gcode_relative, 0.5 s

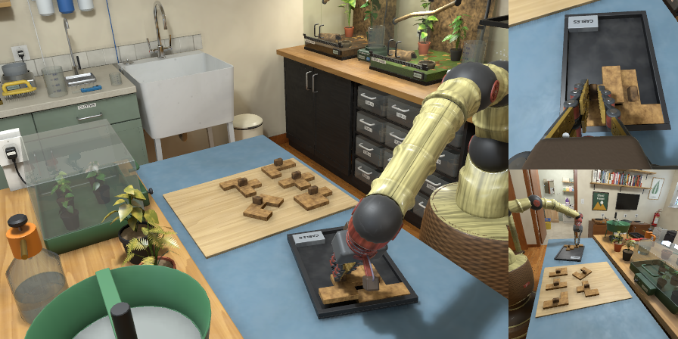R 482 419 856, 15 -55 -82, -97 -25 -1, 15. Base. Camera 560 1257 1524, 11 -89 -44, -99 -9 -6

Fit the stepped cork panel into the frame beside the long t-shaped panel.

G91 G1 X1.4 Y0.9 Z-6.1 A-0.5 B0.4 C-0.3 S8.0
